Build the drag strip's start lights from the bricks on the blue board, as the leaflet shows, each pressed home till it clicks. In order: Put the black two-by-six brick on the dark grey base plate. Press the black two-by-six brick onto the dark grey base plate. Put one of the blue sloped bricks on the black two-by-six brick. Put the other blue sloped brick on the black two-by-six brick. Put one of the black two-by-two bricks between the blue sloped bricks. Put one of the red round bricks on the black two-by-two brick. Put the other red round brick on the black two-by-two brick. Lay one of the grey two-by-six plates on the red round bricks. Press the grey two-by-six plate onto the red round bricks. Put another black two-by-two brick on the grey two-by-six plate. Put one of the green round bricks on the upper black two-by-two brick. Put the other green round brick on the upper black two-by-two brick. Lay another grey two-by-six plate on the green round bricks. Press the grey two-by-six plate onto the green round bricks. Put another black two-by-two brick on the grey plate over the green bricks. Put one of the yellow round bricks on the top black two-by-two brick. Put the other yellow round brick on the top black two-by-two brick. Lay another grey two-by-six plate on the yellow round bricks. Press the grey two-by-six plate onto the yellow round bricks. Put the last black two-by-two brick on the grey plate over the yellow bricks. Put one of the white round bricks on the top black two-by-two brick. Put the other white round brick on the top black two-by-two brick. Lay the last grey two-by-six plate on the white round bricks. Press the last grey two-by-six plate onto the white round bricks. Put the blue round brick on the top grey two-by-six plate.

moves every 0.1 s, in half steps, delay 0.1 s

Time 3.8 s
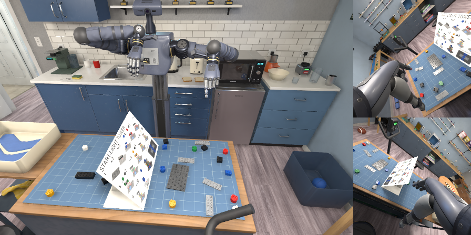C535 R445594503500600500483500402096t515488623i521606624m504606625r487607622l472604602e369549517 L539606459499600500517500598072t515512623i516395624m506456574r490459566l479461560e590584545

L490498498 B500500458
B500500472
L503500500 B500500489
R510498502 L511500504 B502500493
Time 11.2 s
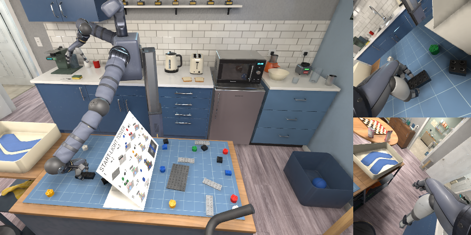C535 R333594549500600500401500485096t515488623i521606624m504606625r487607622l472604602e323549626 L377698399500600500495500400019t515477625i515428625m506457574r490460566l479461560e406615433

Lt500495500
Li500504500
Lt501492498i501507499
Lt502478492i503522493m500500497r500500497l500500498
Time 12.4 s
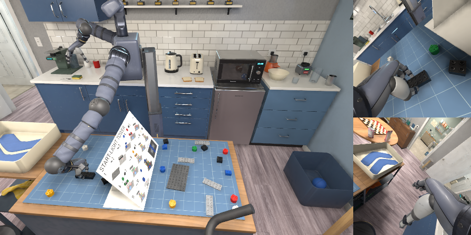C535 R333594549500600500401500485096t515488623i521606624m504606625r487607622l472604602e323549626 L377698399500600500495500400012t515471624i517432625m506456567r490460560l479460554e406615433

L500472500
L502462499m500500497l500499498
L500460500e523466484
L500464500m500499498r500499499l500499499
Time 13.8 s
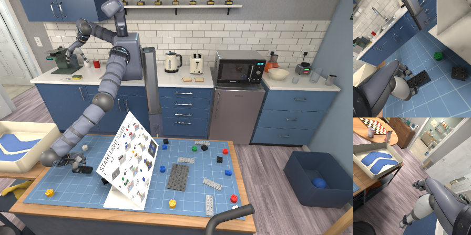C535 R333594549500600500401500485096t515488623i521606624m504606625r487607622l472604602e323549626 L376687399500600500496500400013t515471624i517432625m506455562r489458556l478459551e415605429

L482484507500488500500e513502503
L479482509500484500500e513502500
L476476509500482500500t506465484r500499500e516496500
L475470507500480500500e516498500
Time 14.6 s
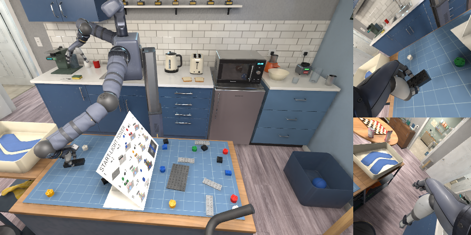C535 R333594549500600500401500485096t515488623i521606624m504606625r487607622l472604602e323549626 L366677402500600499522499402013t517471624i517432625m506455562r490457556l478459551e421605429

L476446499501474502500e518502503
L479444499500472500500e518504503
L482440497500472500500e519506505
L485434494500470500500e517508505
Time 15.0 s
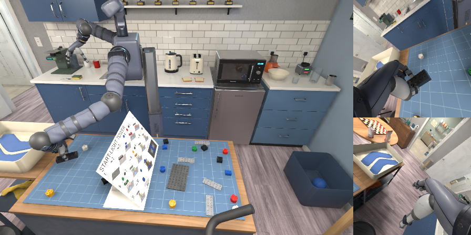C535 R333594549500600500401500485096t515488623i521606624m504606625r487607622l472604602e323549626 L361665402500600500541500409013t517471624i517432625m506455562r490457556l478459551e425605429

L487428493500468500500e517506505
L490422490500466500500e515502503
L492418491500466500500
L498418491500466500500
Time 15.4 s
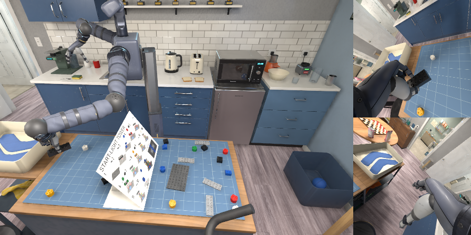C535 R333594549500600500401500485096t515488623i521606624m504606625r487607622l472604602e323549626 L358650401500600500562500421013t517471624i517432625m506455562r490457556l478459551e429606430

L501422492500468500500
L502430493500470500500e514488499
L503436495500474500500e514484499
L506446495500478500500e512486498
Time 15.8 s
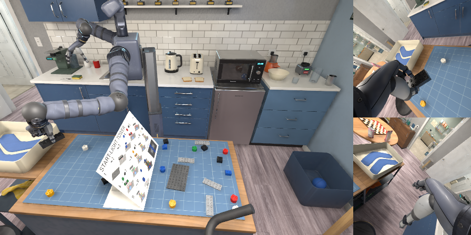C535 R333594549500600500401500485096t515488623i521606624m504606625r487607622l472604602e323549626 L358633399500600500579500439013t517471624i517432625m506455562r490457556l478459551e432605430

L505456496500482500500e507492499
L503466497500486500500e507492499
L503478500500492500500
L503488500500496500500
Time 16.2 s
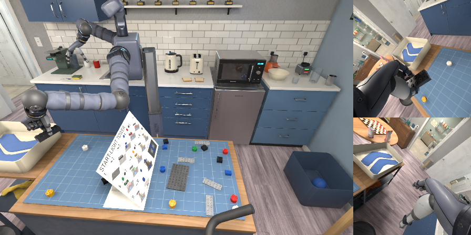C535 R333594549500600500401500485096t515488623i521606624m504606625r487607622l472604602e323549626 L359623398500600500587500451013t517471624i517432625m506455562r490457556l478459551e434602430

hold
Lt503465485i505537483
hold
hold
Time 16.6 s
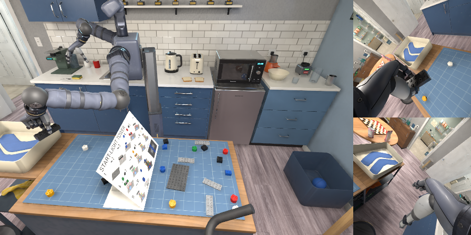C535 R333594549500600500401500485096t515488623i521606624m504606625r487607622l472604602e323549626 L360621398500600500588500452013t517471624i516432625m506455562r490457556l478459551e434602430

B498500498
B489500491
B474500479
L505496503500500500500 B459501465
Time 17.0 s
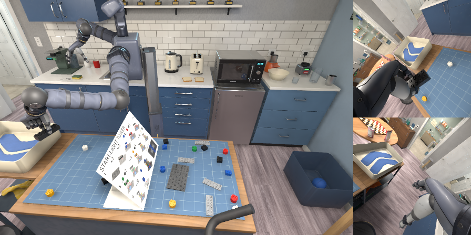C535 R334594550500600500401500485096t515488623i521606624m504606625r487607622l472604602e325549627 L359622398500600500587500451013t517472624i515432625m506455562r490457556l478459551e435602430

B449502455
R518494509 L513492507 B445503452
L507496505 B446502456
B453502463
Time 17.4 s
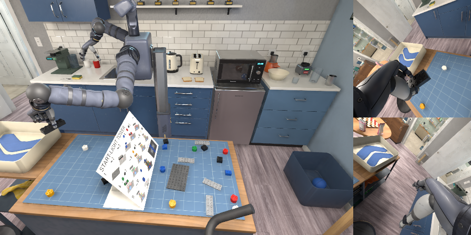C535 R354594563500600500400500497096t515488623i521606624m504606625r487607622l472604602e353549641 L360621410500600500581500441013t517472624i515432625m506455562r490457556l478459551e438602432

Lt502465484 B466501472
B481501484
R487504497 L492506496 B492500500
B490500515
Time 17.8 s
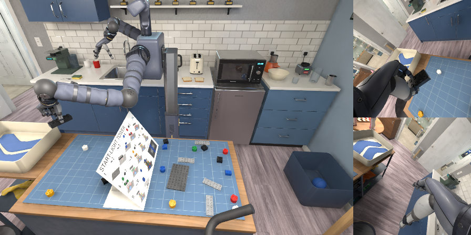C535 R371594571499600500400499506096t515488623i521606624m504606625r487607622l472604602e376549648 L363621418500600500575500434013t516472624i515432625m506455562r490457556l478459551e442602433

L496500501 B478500531
L510496497 B465499545
R526492494 L526494494 B455498557
R531492493 B448497566
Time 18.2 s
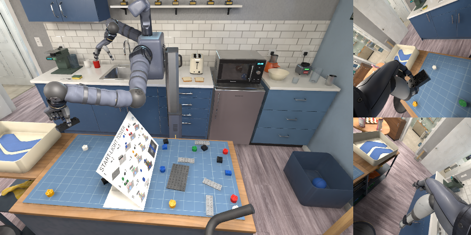C535 R374595564501600500400501499096t515488623i521606624m504606625r487607622l472604602e378549641 L380622410502600500580498440013t516471624i515432625m506455562r490457556l478459551e461602432

L523496500 B444497570
B442497572
Lt502465485i507537483 B443497570
R485504507 B448497566
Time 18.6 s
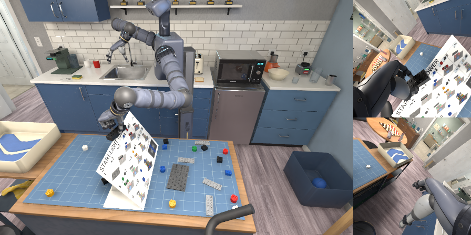C535 R406594546499600500402499478096t515488623i521606624m504606625r487607622l472604602e389549623 L443622397500600500591500458013t516471624i515432625m506455562r490457556l478459551e513602435

B455497558
R500500500 L497500500 B463498546
B473499531
L491500502 B486499516
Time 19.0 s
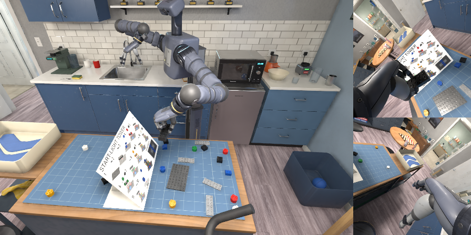C535 R430594537500600500408500461096t515488623i521606624m504606625r487607622l472604602e400549609 L493621397500600500597500475013t515472624i515432625m506455562r490457556l478459551e556602447

R483504504 L481500502
hold
L487502497500500497500
L502500499
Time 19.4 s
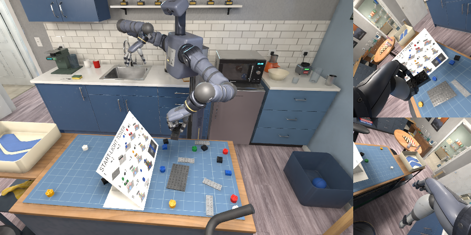C535 R433594537500600500409500458096t515488623i521606624m504606625r487607622l472604602e403549607 L500621398500600500598500478013t515472624i515432625m506455562r490457556l478459551e563602449

hold
hold
hold
hold
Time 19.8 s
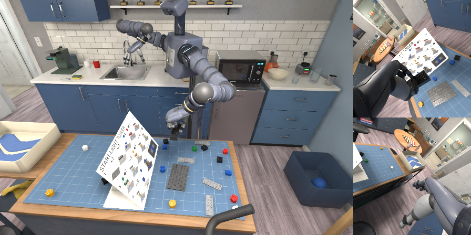C535 R434594536500600500409500458096t515488623i521606624m504606625r487607622l472604602e402549607 L501621398500600500598500478013t515472624i515432625m506455562r490457556l478459551e563602449

hold
hold
L504528502
L507562502
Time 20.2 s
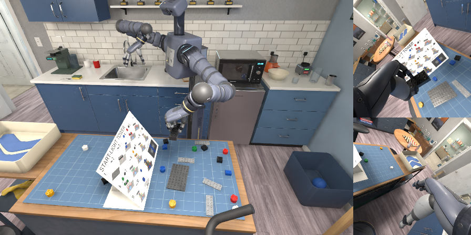C535 R433594536500600500409500458096t515488623i521606624m504606625r487607622l472604602e402549608 L499622398501600500597499478013t515472624i515432625m506455562r490457556l478459551e563602449

L506594501
L503612500
L501622502500498500500e509540524
L501622502
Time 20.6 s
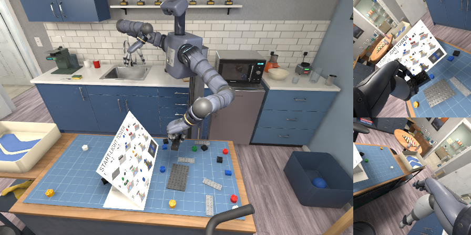C535 R434594536500600500409500458096t515488623i521606624m504606625r487607622l472604602e402549607 L501640398501600500598499478013t515472624i515432625m506455562r490457556l478459551e564610453

L505622503
L505622503
L504620502
L503614500
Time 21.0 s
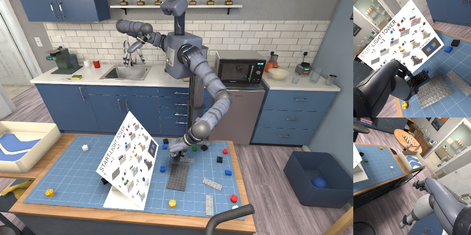C535 R433594536500600500409500458096t515488623i521606624m504606625r487607622l472604602e402549607 L502667399501600501598499479013t515472624i515432625m506455562r490457556l478459551e563618457

L501594502
L501568502
L501534502
hold
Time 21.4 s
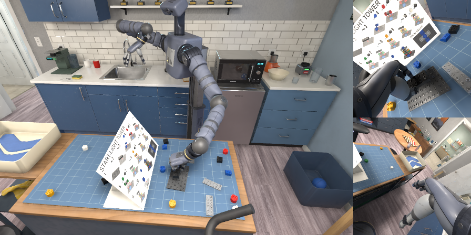C535 R433594536500600500409500458096t515488623i521606624m504606625r487607622l472604602e402549607 L502688399501600501598499479013t515472624i515432625m506455562r490457556l478459551e558626459

hold
L500500500
hold
hold
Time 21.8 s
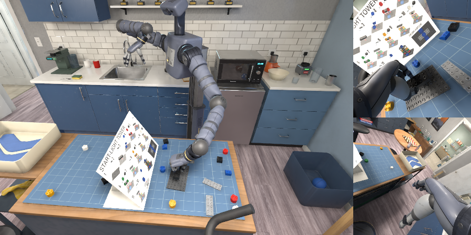C535 R433594536500600500409500458096t515488623i521606624m504606625r487607622l472604602e402549607 L502689399501600500598499479013t515472624i515432625m506455562r490457556l478459551e558626459

hold
hold
L501498502
hold
hold
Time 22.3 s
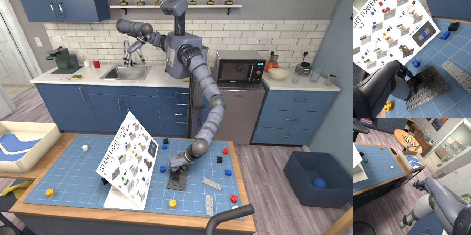C535 R433594536500600500409500458096t515488623i521606624m504606625r487607622l472604602e402549607 L502689399501600500598499479013t515472624i515432625m506455562r490457556l478459551e558626459

hold
L503510497501500502500
L506522495503500503500
L506528498
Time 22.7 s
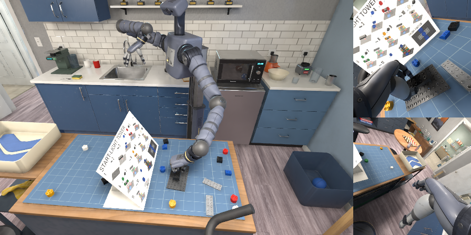C535 R433594536500600500409500458096t515488623i521606624m504606625r487607622l472604602e402549607 L503691398500600501598500479013t515472624i515432625m506455562r490457556l478459551e557627459

L502526499
L500520500
L500512500
L500506500
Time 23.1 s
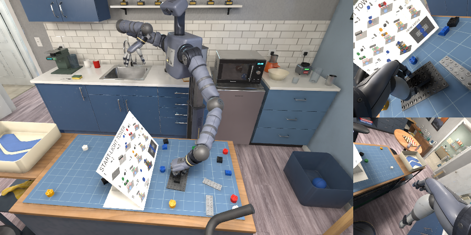C535 R433594536500600500409500458096t515488623i521606624m504606625r487607622l472604602e402549607 L503696398499600501598501479013t515472624i515432625m506455562r490457556l478459551e554628459

hold
hold
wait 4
L500506500
L500510500
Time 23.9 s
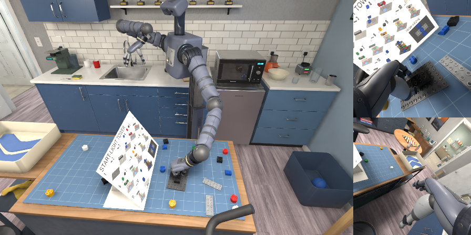C535 R433594536500600500409500458096t515488623i521606624m504606625r487607622l472604602e402549607 L503696398499600501598501479013t515472624i515432625m506455562r490457556l478459551e554629459

L500512500
L499516498
L500512500
L500508500t501473490i505529489
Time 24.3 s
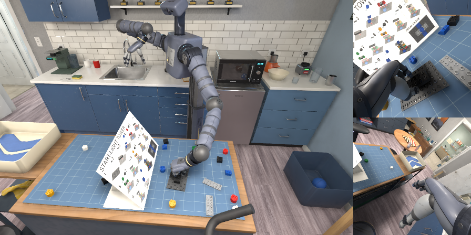C535 R433594537500600500409500458096t515488623i521606624m504606625r487607622l472604602e402549607 L503696398499600501598501479013t515472624i515432625m506455562r490457556l478459551e553629459

Lt500491498i501511498
Lt500501500i499499500
Lt499502500i498498500
Lt499503500i499497500
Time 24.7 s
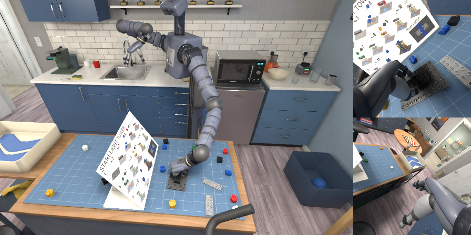C535 R433594537500600500409500458096t515488623i521606624m504606625r487607622l472604602e402549607 L503696398499600501598501479016t516474624i515430625m506455562r490457556l478459551e553629459

Lt500503500i500497500
Lt500509500i500493500m500501505r500502503l501501504
Lt500507500i500496500m500501506r500501503l500501503
Lt500504500i500499500m500499507r500502506l501502506
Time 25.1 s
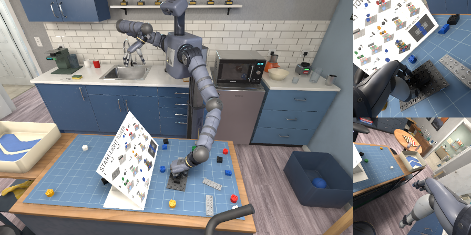C535 R433594536500600500409500458096t515488623i521606624m504606625r487607622l472604602e402549607 L503698398499600501598501479024t515480624i515425625m506456565r490458558l478459553e553629459

Lm500500506r500501504l500501503
L500496500t500504500i500496500m500500505l500500503
L500484500t500511500i500489500m500501504r500500502l501500502
L500472500r500500502l501500502
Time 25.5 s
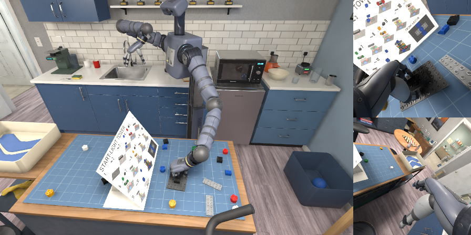C535 R433594536500600500409500458096t515488623i521606624m504606625r487607622l472604602e402549607 L503697398499600501598501479029t515484624i515423625m506456572r490459562l478460557e553629459

L501466502i500493500r500500502e520484496
L503468503r500500502l500500502
L519480511
L539496520499500498500
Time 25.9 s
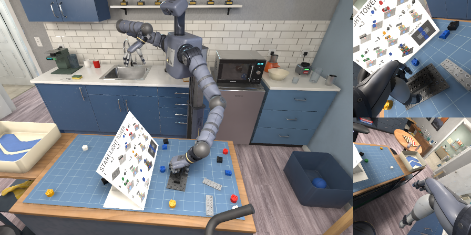C535 R433594536500600500409500458096t515488623i521606624m504606625r487607622l472604602e402549607 L504690398499600501598501479043t515493624i515414625m506456574r490459565l478461559e557626459

L553504527r500501501
L553502527t500502500i500498500
L534500516
Lt500501500i500499500
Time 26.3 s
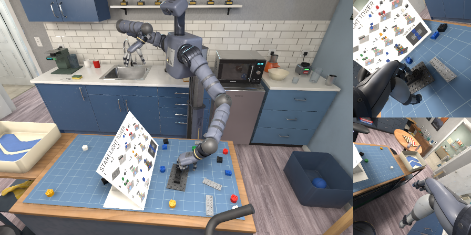C535 R433594536500600500409500458096t515488623i521606624m504606625r487607622l472604602e402549607 L514690403500600500598500479044t515494624i515413625m506456574r490460566l478461560e566626464

hold
L497502500499500498500
hold
hold
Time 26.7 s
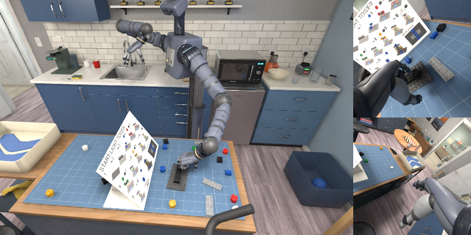C535 R433594536500600500409500458096t515488623i521606624m504606625r487607622l472604602e402549608 L514691403500600500598500479045t515494624i515412625m506456574r490460566l478461560e567626465

hold
hold
L498508501
L498518501
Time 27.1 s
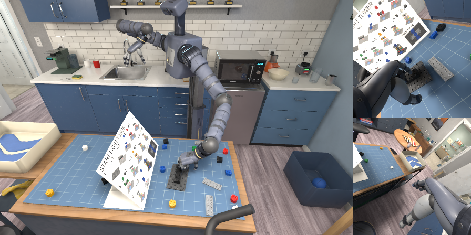C535 R433594536500600500409500458096t515488623i521606624m504606625r487607622l472604602e402549607 L514691403500600500598500479045t515494624i515412625m506456574r490460566l478461560e567626465

L501528502
L503532497
L507536497
L507542497
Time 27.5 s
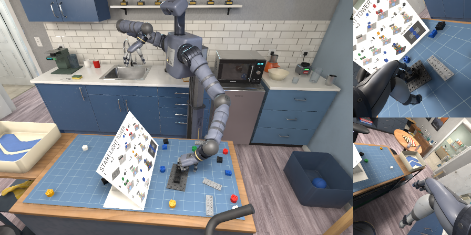C535 R433594537500600499409500458096t515488623i521606624m504606625r487607622l472604602e402549607 L514694404498600500598502479046t515494624i516411625m506456574r490460566l478461560e565628465

L506542495
L505540496
L503526497i499502501
L500514500
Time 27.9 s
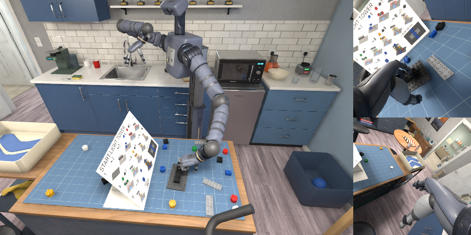C535 R434594538500600499409500458096t515488623i521606624m504606625r487607622l472604602e402549607 L515694403495600500597505478046t515494624i515411625m506456574r490460566l478461560e564628465

L498502501500498490500i499503501
L500494500
L500482500
L499472496
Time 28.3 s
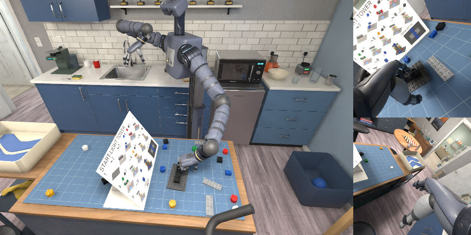C535 R433594536500600500409500458096t515488623i521606624m504606625r487607622l472604602e402549608 L514693404499600500598501479045t515494624i514412626m506456574r490460566l478461560e566628466

L495478478i501500500
L490488456i501499500
L487500446
L489506448
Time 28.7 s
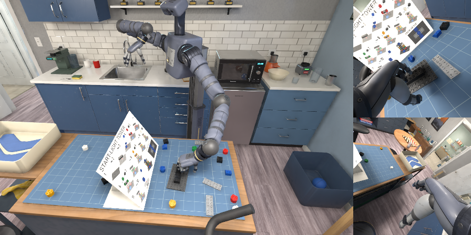C535 R433594537500600500409500458096t515488623i521606624m504606625r487607622l472604602e402549608 L513689397500600500598500479045t515494624i515413626m506456574r490460566l478461560e563625462

L495514468
L500522490
L503532500
L504538499
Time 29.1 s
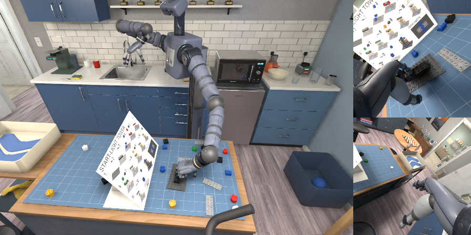C535 R433594536500600500409500458096t515488623i521606624m504606625r487607622l472604602e402549607 L512693392500600500598500479045t515494624i515412626m506456574r490460566l478461560e554624456

L507548499
L507556497
L507556497
L506552498
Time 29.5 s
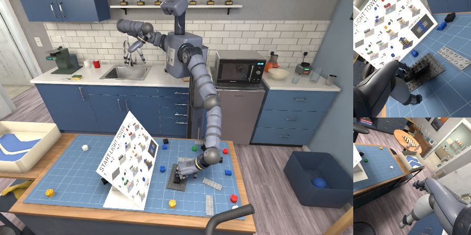C535 R434594539500600499409499458096t515488623i521606624m504606625r487607622l472604602e402549607 L512694391495600499598505479046t515494624i515409625m506456574r490460566l478461560e549625454

L502534499i500504501
L497516503
L495504504i500505501
L498492504i500504501e525490506
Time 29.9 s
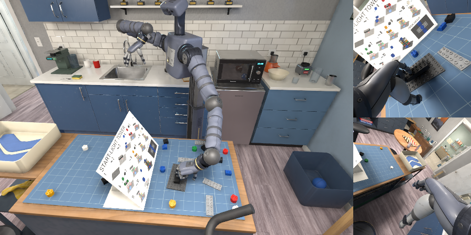C535 R433594537500600500409500458096t515488623i521606624m504606625r487607622l472604602e402549607 L512694391496600500598504479046t515494624i515411625m506456574r490460566l478461560e551625455

L500482503e522486502
L500474503
L500480503i500499500
hold
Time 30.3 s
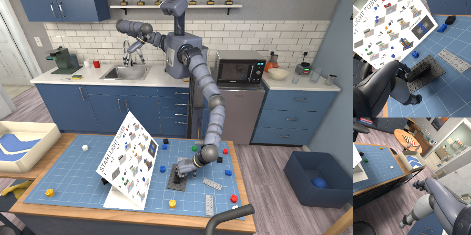C535 R433594536500600500409500458096t515488623i521606624m504606625r487607622l472604602e402549608 L512690392500600500598500479044t515494624i515414626m506456574r490460566l478461560e555623456

hold
Li500499500
L500500500
hold
